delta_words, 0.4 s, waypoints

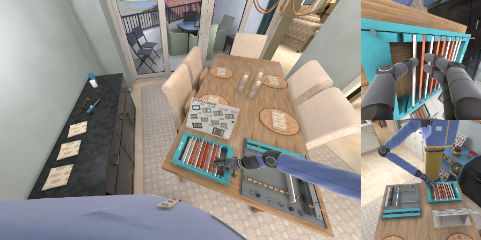R 267 896 326, -54 82 20, -76 -58 30, 12, tips 0 -18 176, 15 17 178, -15 17 178. Base. Camera 975, 0 76 65, 100 1 0

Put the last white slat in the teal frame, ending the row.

R right 55 up 37 near 19 tipnear 1 tipright 2 open 1t500499500i500500500m500500500 B500500500
